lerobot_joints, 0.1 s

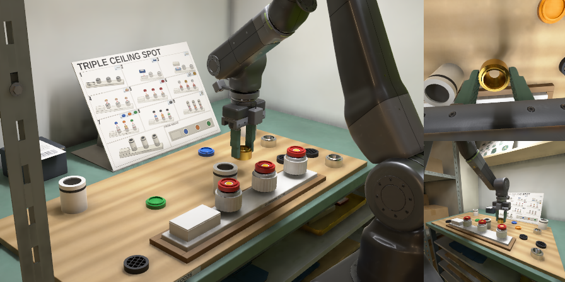R joints 3 37 89 0 54 -8, 538 -91 87, 0 0 -100, 9 -100 0, 43. Torso joints 469. Base. Camera -293 792 574, 68 -64 -36, -68 -73 1
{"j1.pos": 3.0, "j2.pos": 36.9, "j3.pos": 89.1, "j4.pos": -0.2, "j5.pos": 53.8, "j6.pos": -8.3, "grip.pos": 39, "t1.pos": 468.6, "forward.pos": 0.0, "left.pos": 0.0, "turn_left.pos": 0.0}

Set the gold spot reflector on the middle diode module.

{"j1.pos": 1.2, "j2.pos": 30.7, "j3.pos": 94.4, "j4.pos": -0.1, "j5.pos": 55.0, "j6.pos": -6.6, "grip.pos": 30, "t1.pos": 468.6, "forward.pos": -0.2, "left.pos": 0.0, "turn_left.pos": 0.0}
